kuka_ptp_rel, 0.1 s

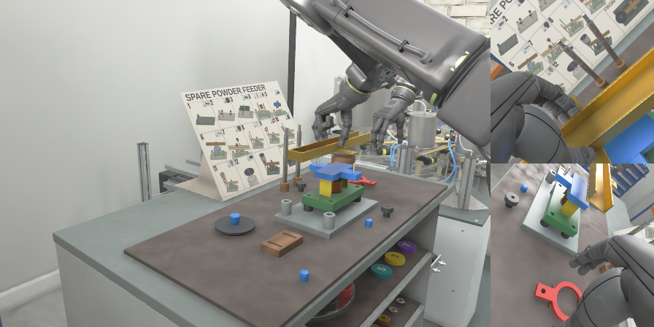R joints 83 80 -84 92 124 -74 -67, 459 -380 132, -2 2 -100, 29 96 2, 78, tips 12 -6 105, 20 84 106, 5 85 106, -8 34 55, -19 34 49. L joints 120 0 -112 100 79 -68 100, 477 -107 181, -1 0 -100, -100 6 1, 30, tips 13 -19 104, 19 -62 105, 5 -61 105, -8 -36 47, -18 -35 43. Torso joints 717. Base. Camera 29 688 397, 64 -71 -29, -75 -67 0

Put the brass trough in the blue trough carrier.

R: PTP_REL {A1 -0.04, A2 -0.01, A3 -0.03, A4 0.05, A5 -0.03, A6 0.10, A7 0.01}
R: GRIP(77.9)
L: PTP_REL {A1 -1.89, A2 0.04, A3 0.83, A4 -0.14, A5 -1.68, A6 -1.43, A7 0.55}
L: GRIP(14.9)
L: SET_thumb({thumb_x 0.1, thumb_y -1.1, thumb_z -0.5})
L: SET_index({index_x 0.3, index_y 1.0, index_z -1.0})
L: SET_middle({middle_x 0.4, middle_y 1.1, middle_z -0.1})
